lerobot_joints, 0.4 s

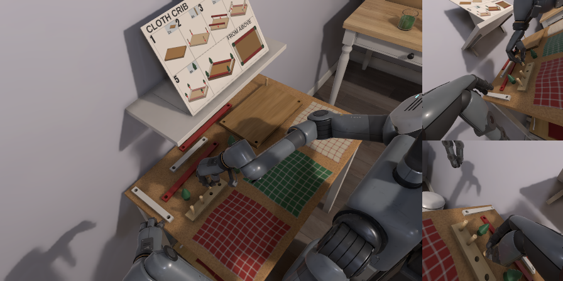R joints 68 7 -63 88 32 -79 58, 544 222 95, 5 3 -100, 87 48 6, 1, tips 17 37 123, 24 51 124, 6 58 125, -13 40 59. L joints 8 43 41 106 80 -99 -35, 483 487 147, 20 -16 -97, -78 57 -26, 96, tips 17 13 122, 29 -106 123, 6 -107 125, -18 -107 121. Torso joints 554. Base. Camera 65 584 1058, 49 -41 -77, -72 -69 -9
{"right_j1.pos": 68.0, "right_j2.pos": 7.3, "right_j3.pos": -63.0, "right_j4.pos": 88.2, "right_j5.pos": 31.6, "right_j6.pos": -78.6, "right_j7.pos": 58.0, "right_grip.pos": 1, "right_thumb_x.pos": 17.1, "right_thumb_y.pos": 37.5, "right_thumb_z.pos": 123.1, "right_index_x.pos": 23.9, "right_index_y.pos": 51.1, "right_index_z.pos": 123.5, "right_middle_x.pos": 5.6, "right_middle_y.pos": 57.9, "right_middle_z.pos": 124.7, "right_ring_x.pos": -13.3, "right_ring_y.pos": 40.2, "right_ring_z.pos": 58.8, "left_j1.pos": 8.3, "left_j2.pos": 42.9, "left_j3.pos": 40.9, "left_j4.pos": 106.1, "left_j5.pos": 80.1, "left_j6.pos": -99.1, "left_j7.pos": -35.3, "left_grip.pos": 100, "left_thumb_x.pos": 16.9, "left_thumb_y.pos": 12.6, "left_thumb_z.pos": 122.0, "left_index_x.pos": 29.1, "left_index_y.pos": -106.0, "left_index_z.pos": 123.5, "left_middle_x.pos": 5.6, "left_middle_y.pos": -106.9, "left_middle_z.pos": 124.6, "left_ring_x.pos": -18.0, "left_ring_y.pos": -107.0, "left_ring_z.pos": 121.0, "t1.pos": 554.4, "forward.pos": 0.0, "left.pos": 0.0, "turn_left.pos": 0.0}

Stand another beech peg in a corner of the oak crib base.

{"right_j1.pos": 70.5, "right_j2.pos": 7.7, "right_j3.pos": -61.7, "right_j4.pos": 88.9, "right_j5.pos": 34.0, "right_j6.pos": -80.4, "right_j7.pos": 57.9, "right_grip.pos": 0, "right_thumb_x.pos": 17.4, "right_thumb_y.pos": 47.9, "right_thumb_z.pos": 119.7, "right_index_x.pos": 24.0, "right_index_y.pos": 48.7, "right_index_z.pos": 122.2, "right_middle_x.pos": 5.6, "right_middle_y.pos": 49.9, "right_middle_z.pos": 121.3, "right_ring_x.pos": -13.3, "right_ring_y.pos": 41.3, "right_ring_z.pos": 57.6, "left_j1.pos": 8.2, "left_j2.pos": 42.8, "left_j3.pos": 40.9, "left_j4.pos": 106.2, "left_j5.pos": 80.0, "left_j6.pos": -99.1, "left_j7.pos": -35.4, "left_grip.pos": 100, "left_thumb_x.pos": 16.8, "left_thumb_y.pos": 12.6, "left_thumb_z.pos": 122.0, "left_index_x.pos": 29.1, "left_index_y.pos": -106.0, "left_index_z.pos": 123.5, "left_middle_x.pos": 5.6, "left_middle_y.pos": -106.9, "left_middle_z.pos": 124.6, "left_ring_x.pos": -18.0, "left_ring_y.pos": -107.0, "left_ring_z.pos": 121.0, "t1.pos": 554.9, "forward.pos": 0.0, "left.pos": 0.0, "turn_left.pos": 0.0}
